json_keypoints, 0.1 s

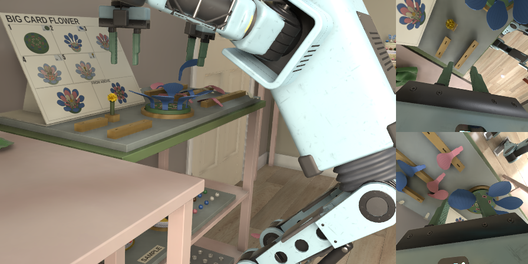R 419 -74 970, 12 1 -99, -84 53 -9, 62. L 414 290 991, 0 0 -100, -93 -38 1, 40. Base. Camera -218 1121 1085, 44 -86 -25, -88 -47 5
{"right": {"points": [404.9, -76.0, 1089.5, 454.1, -95.8, 974.3, 384.6, -52.6, 966.5]}, "left": {"points": [414.9, 290.9, 1110.7, 386.4, 278.9, 990.9, 442.2, 301.8, 990.6]}, "base": [0.0, 0.0, 0.000]}

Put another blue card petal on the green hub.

{"right": {"points": [398.5, -51.6, 1074.2, 440.9, -68.2, 956.3, 369.8, -33.2, 952.5]}, "left": {"points": [414.8, 290.7, 1111.3, 386.4, 278.7, 991.5, 442.2, 301.6, 991.1]}, "base": [-0.2, 0.1, 0.000]}
